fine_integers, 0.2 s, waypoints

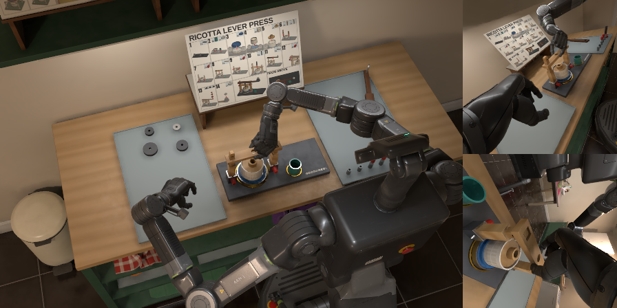R 433 171 179, 1 65 -76, -100 2 0, 17, tips 16 24 124, 15 67 126, 7 45 63, -10 43 56, -22 42 51. L 326 434 203, -2 -38 -93, -77 60 -23, 16, tips 15 -25 124, 15 -68 126, 6 -43 74, -10 -40 66, -22 -39 59. Base. Camera -404 583 1708, 48 -19 -86, -35 -94 1
43306,17079,17891,-17968,18272,6566,1676,1572,2387,12417,1537,6663,12571,691,4462,6281,-981,4291,5597,-2184,4171,5077,32577,43413,20271,12361,-26447,5028,1569,1543,-2519,12441,1510,-6847,12555,632,-4329,7428,-984,-4035,6576,-2166,-3938,5944,0,0,0

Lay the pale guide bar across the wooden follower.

43315,17047,16403,-17969,18268,6558,195,1572,3887,12117,1732,5180,12175,691,4438,6296,-979,4218,5560,-2111,4086,5147,32546,43323,20328,12361,-26449,5032,1549,1558,-2513,12443,1585,-6736,12549,622,-4343,7464,-987,-4049,6579,-2151,-3937,5948,1,-87,-1
